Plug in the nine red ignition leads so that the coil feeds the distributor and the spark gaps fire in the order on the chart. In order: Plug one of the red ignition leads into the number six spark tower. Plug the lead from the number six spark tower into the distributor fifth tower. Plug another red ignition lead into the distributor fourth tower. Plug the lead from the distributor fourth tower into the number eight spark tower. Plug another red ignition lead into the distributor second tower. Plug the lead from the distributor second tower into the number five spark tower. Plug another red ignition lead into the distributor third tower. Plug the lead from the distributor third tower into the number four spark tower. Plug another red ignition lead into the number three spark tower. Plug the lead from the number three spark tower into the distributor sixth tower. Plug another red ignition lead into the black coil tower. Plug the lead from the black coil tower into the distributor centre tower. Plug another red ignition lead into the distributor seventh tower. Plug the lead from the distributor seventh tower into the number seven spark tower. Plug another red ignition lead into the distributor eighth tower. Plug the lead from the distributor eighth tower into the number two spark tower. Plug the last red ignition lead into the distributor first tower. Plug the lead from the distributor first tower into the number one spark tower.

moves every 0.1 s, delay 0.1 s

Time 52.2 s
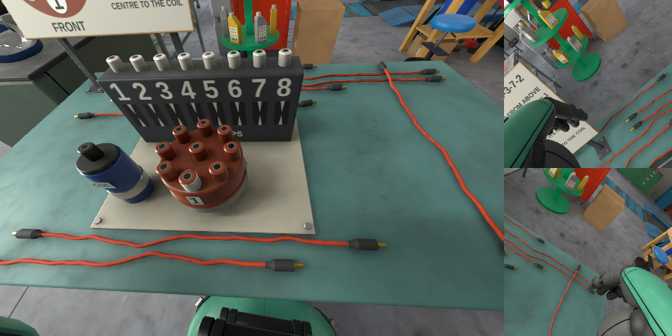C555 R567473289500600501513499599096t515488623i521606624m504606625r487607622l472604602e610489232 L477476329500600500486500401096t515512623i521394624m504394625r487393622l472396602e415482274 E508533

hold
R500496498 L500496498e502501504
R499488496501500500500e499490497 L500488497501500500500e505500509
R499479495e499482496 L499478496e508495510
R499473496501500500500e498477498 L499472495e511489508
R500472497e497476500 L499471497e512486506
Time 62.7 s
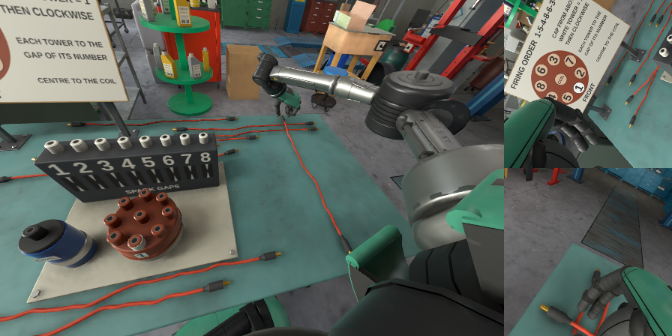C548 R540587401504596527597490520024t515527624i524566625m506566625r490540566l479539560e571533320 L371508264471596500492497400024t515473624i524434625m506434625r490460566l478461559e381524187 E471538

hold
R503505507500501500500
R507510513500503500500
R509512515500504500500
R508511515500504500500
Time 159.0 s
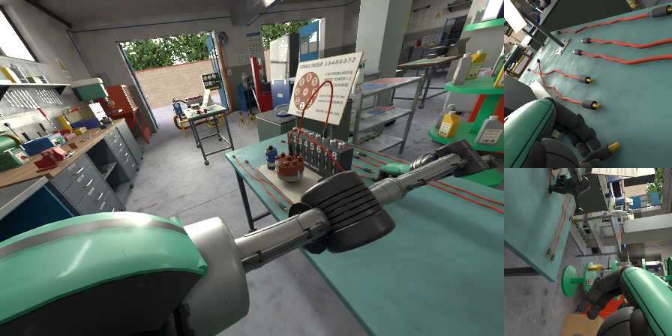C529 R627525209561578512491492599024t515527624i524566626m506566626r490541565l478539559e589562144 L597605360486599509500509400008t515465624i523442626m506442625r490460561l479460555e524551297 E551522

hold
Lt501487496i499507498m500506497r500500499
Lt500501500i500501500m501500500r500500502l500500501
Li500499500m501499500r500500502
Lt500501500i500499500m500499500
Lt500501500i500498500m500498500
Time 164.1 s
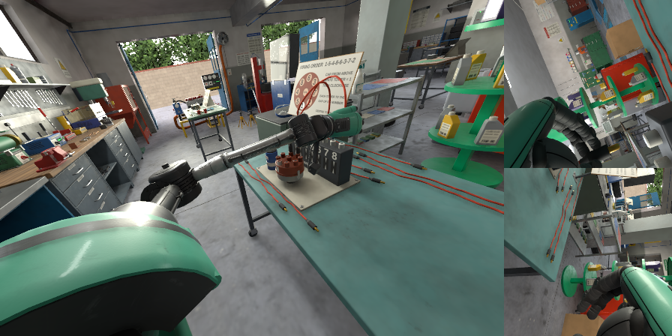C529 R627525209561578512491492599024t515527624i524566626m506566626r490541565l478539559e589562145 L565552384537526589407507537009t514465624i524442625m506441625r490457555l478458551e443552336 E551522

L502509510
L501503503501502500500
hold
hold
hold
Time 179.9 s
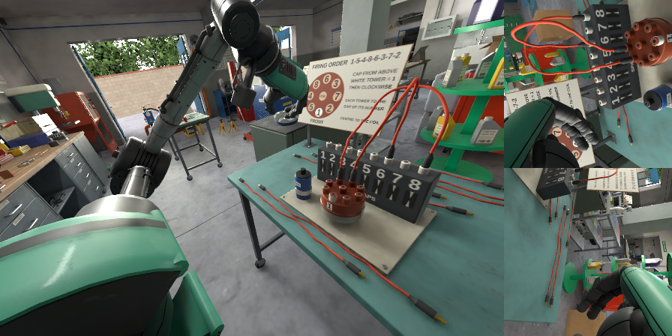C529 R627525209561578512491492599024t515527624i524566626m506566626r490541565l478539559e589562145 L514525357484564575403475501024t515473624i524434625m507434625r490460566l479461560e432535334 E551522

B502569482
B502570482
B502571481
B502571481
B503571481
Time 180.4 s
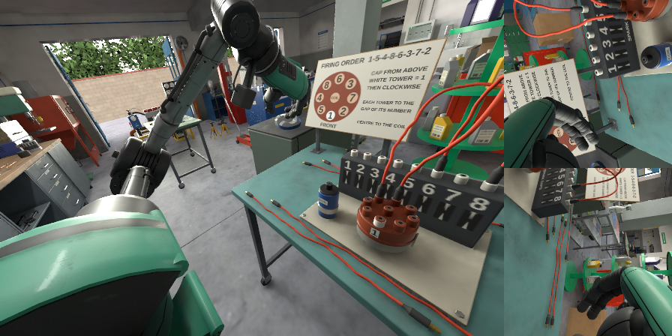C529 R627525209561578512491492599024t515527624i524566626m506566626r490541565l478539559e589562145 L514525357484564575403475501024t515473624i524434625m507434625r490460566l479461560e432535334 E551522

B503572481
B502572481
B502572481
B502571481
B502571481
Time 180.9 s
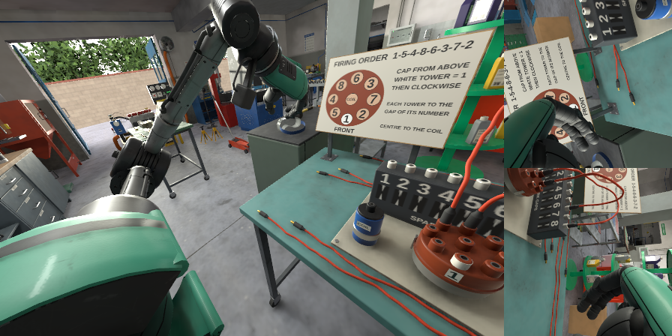C529 R627525209561578512491492599024t515527624i524566626m506566626r490541565l478539559e590562145 L514525357484564575403475501024t515473624i524434625m507434625r490460566l479461560e432535334 E551522

B502570482
B503569482
B503568482
B502567482
B502565482
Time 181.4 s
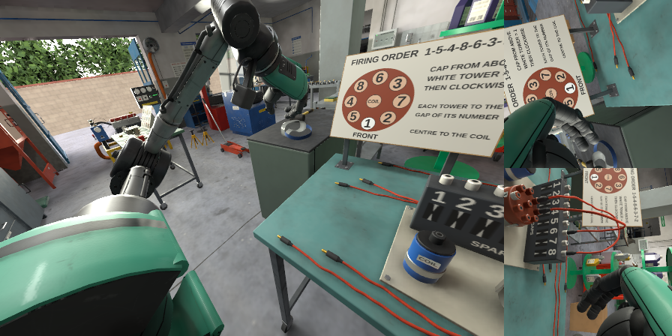C529 R627525209561578512491492599024t515527624i524566626m506566626r490541565l478539559e590562145 L514525357484564575403475501024t515473624i524434625m507434625r490460566l479461560e432535334 E551522

B502563483
B502562484
B501560484
B502558485
B502555486
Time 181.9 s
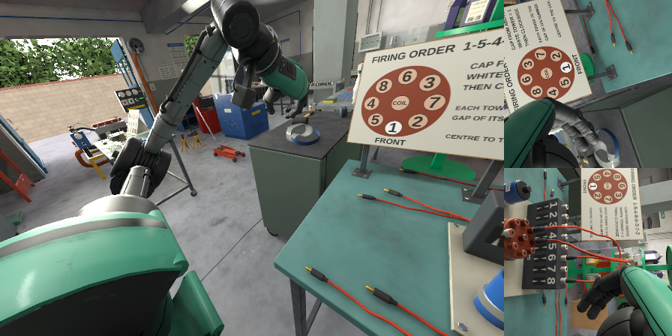C529 R627525209561578512491492599024t515527624i524566626m506566626r490541565l478539559e589562144 L514525357484564575403475501024t515473624i524434625m507434625r490460566l479461560e432535334 E551522

B501552486
B501549486
B501547488
B501544489
B501541489
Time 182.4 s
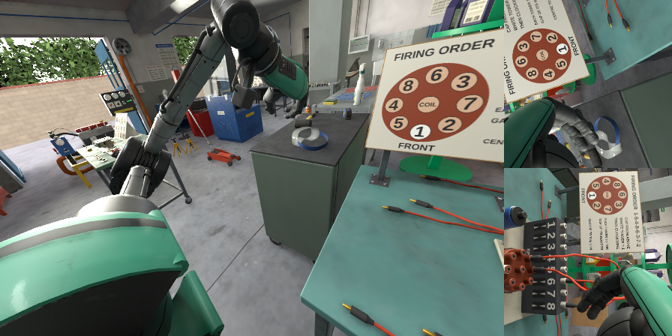C529 R627525209561578512491492599024t515527624i524566626m506566626r490541565l478539559e590562145 L514525357484564575403475501024t515473624i524434625m507434625r490460566l479461560e432535334 E551522

B501538490
B501535491
B501531492
B501528492
B500524493
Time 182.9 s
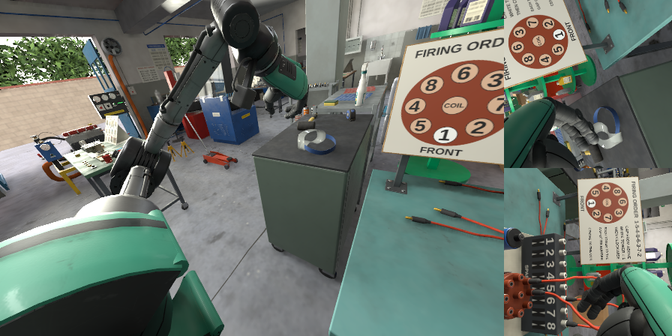C529 R627525209562578512491492599024t515527624i524566626m506566626r490541565l478539559e590562144 L514525357484564575403476501024t515473624i524434625m507434625r490460566l479461560e432535334 E551522

B500520494
B500517496
B501513497
B501509498
B500505499
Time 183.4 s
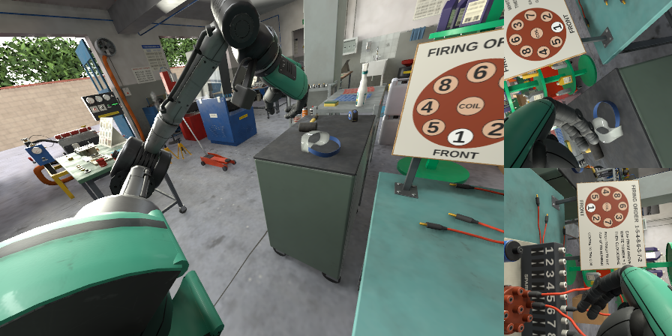C529 R627525209562578512491492599024t515527624i524566626m506566626r490541565l478539559e590562144 L514525357484564575403476501024t515473624i524434625m507434625r490460566l479461560e432535334 E551522

hold
hold
hold
hold
hold
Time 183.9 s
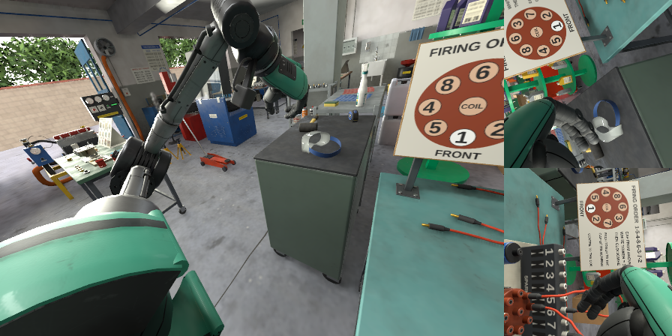C529 R627525209561578512491492599024t515527624i524566626m506566626r490541565l478539559e589562145 L514525357484564575403475501024t515473624i524434625m507434625r490460566l479461560e432535334 E551522

hold
hold
hold
E490500
E469500
E439500
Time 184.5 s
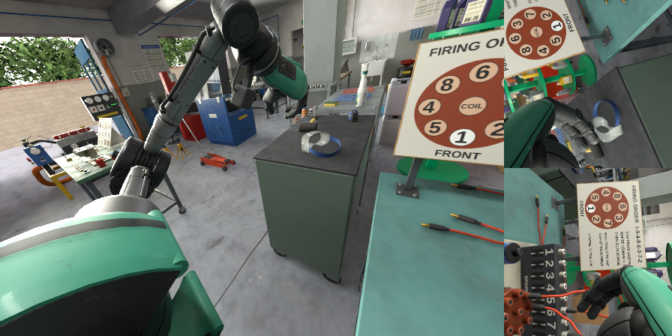C529 R627525210561578512491492599024t515527624i524566626m506566626r490541565l478539559e590562145 L513525357484564575403475500024t515473624i524434625m507434625r490460566l479461560e431535333 E551522

E406500
E377500
E356500
E344500
E341500
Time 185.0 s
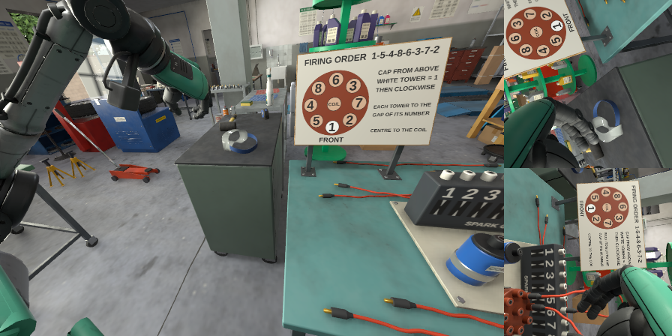C533 R621524272548578540445492583024t515527624i524566626m506566626r490541565l478539559e618561197 L450523348451564558414475455024t515473624i524434625m507434625r490460566l479461560e390533290 E523522

E348500
E365500
E392500
E425500
hold
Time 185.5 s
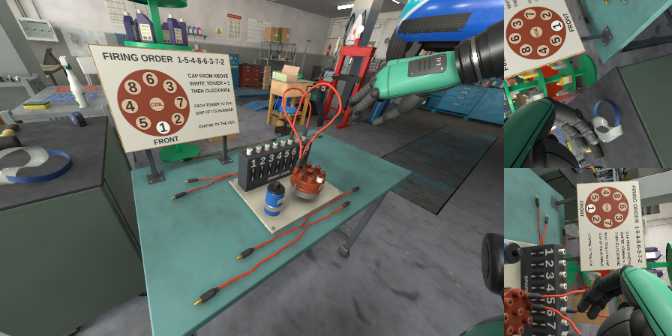C533 R563524340512578562405492528024t515527624i524566626m506566626r490541565l478539559e609561281 L383523288425564513464475410024t515473624i524434625m507434625r490460566l479461560e375533204 E482522

hold
hold
hold
hold
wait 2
R500486500500501501500e512482496
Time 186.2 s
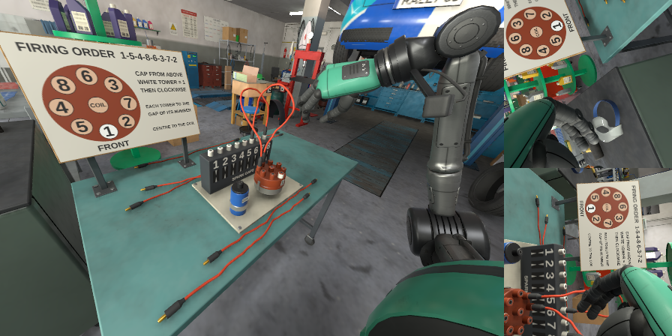C532 R540525350499578563401492509024t515527624i524566626m506566626r490541565l478539559e596561301 L374524265423564498482475405024t515473624i524434625m507434625r490460566l479461560e382534180 E470522

R496474501499502504500e519466494
R478476508495504510500e513464498
R458490517490505515500e496476509
R446507522486506515500e479494520
R441520523485506513500
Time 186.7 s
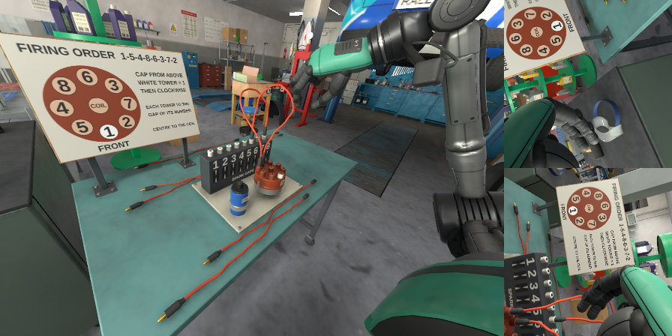C532 R531517353493582557403481516024t515527624i524566626m506566626r490541565l478539559e600548302 L374524265423564498482476405024t515473624i524434625m507434625r490460566l479461560e382534181 E470522

R440528521486506510500
R441530519487506509500
R442532516488507508500
R442534515488507507500
R442535514488507506500
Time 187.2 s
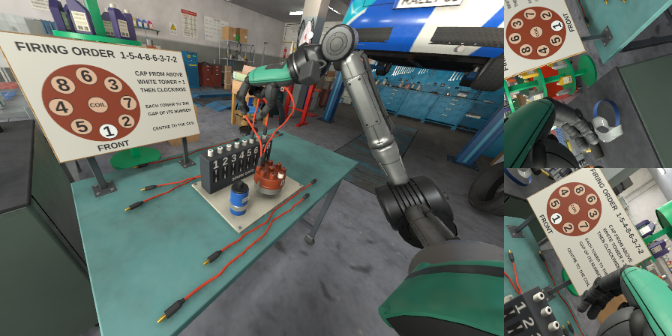C532 R500531363483592535410471533024t515527624i524566626m506566626r490541565l478539559e582554313 L374524265423564498482475405024t515473624i524434625m507434625r490460566l479461560e382534180 E470522

R443536513488508505500
R443538511489509505500
R443539509489509505500
R444540507489510504500
R446541506490510504500
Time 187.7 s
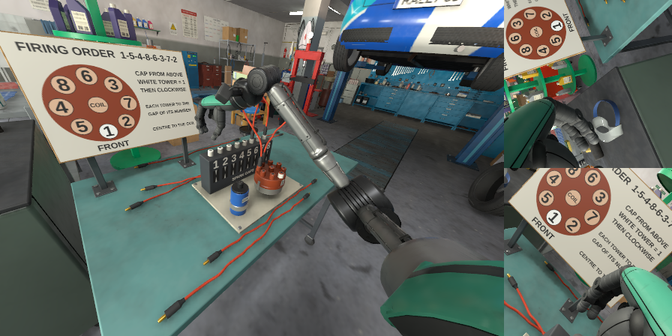C532 R471550370478596516419472552024t515527624i524566626m506566626r490541565l478539559e561561318 L374524265423564498482475405024t515473624i524434625m507434625r490460566l479461560e382534180 E470522

R447543505491511504500
R448545504490511503500
R449547501491512503500
R452549499491512503500
R457553497492513502500
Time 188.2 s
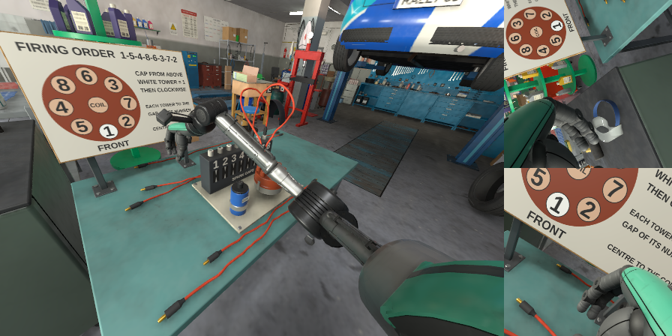C532 R443573372474597502433480571024t515527624i524566626m506566626r490541565l478539559e540566316 L374524265423564498482475405024t515473624i524434625m507434625r490460566l479461560e382534180 E470522

R463555496492513501500
R475546495494510500500
R487531496497507500500
R495516497
R498506498500501500500
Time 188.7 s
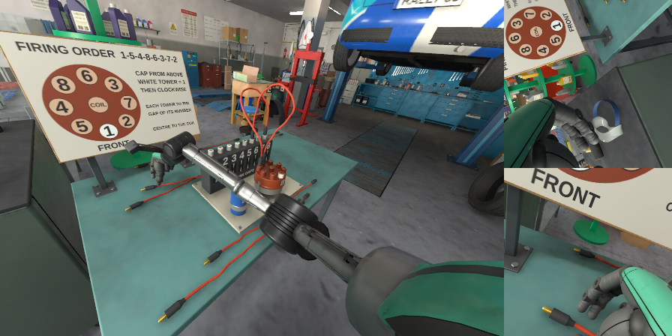C532 R427597371473596495447490584024t515527624i524566626m506566626r490541565l478539559e526571309 L374524265424564498482475405024t515473624i524434625m507434625r490460566l479461560e382534180 E470522

hold
hold
R490502503
R482504506
R484507503
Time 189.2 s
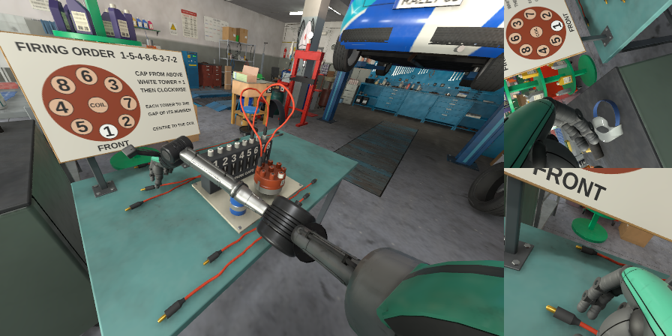C532 R426599370473596495448490585024t515527624i524566626m506566626r490541565l478539559e523571309 L374524265423564498482475405024t515473624i524434625m507434625r490460566l479461560e382534180 E470522

R492509500
R497509498
R499509499
R500508499
R500506500
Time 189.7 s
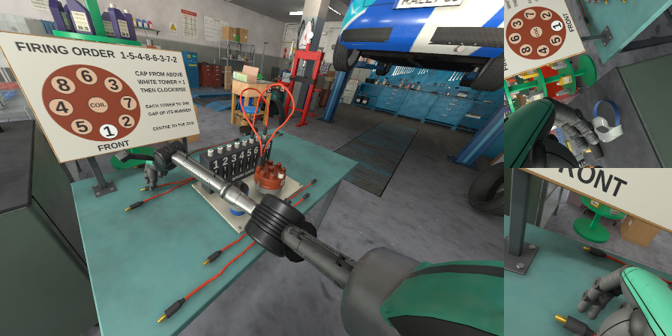C532 R421603371473596495448490585024t515527624i524566626m506566626r490541565l478539559e518569307 L374524265423564498482475405024t515473624i524434625m507434625r490460566l479461560e382534180 E470522

R500503500
hold
hold
Rt500502501i500496500m500496500
Rt500505500i500494500m500494500
Ri500494500m500494500
